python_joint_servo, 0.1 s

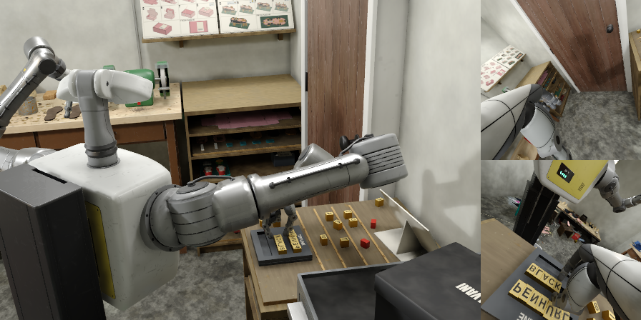R joints 88 57 -104 97 -41 62 76, 492 -124 56, 1 0 -100, -72 69 0, 14, tips 15 29 133, 17 71 135, 7 48 68, -11 46 60. L joints -16 82 64 124 95 -100 25, 381 557 338, 0 0 -100, -100 0 0, 104, tips 9 10 133, 25 -112 135, 6 -113 135, -11 -113 131. Torso joints 685. Camera -527 -882 823, 70 60 -39, 64 -77 -5
right.servo_j([1.541, 0.992, -1.821, 1.687, -0.711, 1.088, 1.330])
right.gripper.move(0.014)
right.move_thumb(0.015, 0.029, 0.133)
right.move_index(0.017, 0.071, 0.135)
right.move_middle(0.007, 0.048, 0.068)
right.move_ring(-0.011, 0.046, 0.060)
left.servo_j([-0.280, 1.435, 1.115, 2.168, 1.666, -1.753, 0.437])
left.gripper.move(0.104)
left.move_thumb(0.009, 0.010, 0.133)
left.move_index(0.025, -0.112, 0.135)
left.move_middle(0.006, -0.113, 0.135)
left.move_ring(-0.011, -0.113, 0.131)
torso.move(0.685)

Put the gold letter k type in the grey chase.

right.servo_j([1.566, 0.989, -1.809, 1.665, -0.700, 1.166, 1.295])
right.gripper.move(0.017)
right.move_thumb(0.015, 0.027, 0.134)
right.move_index(0.016, 0.071, 0.135)
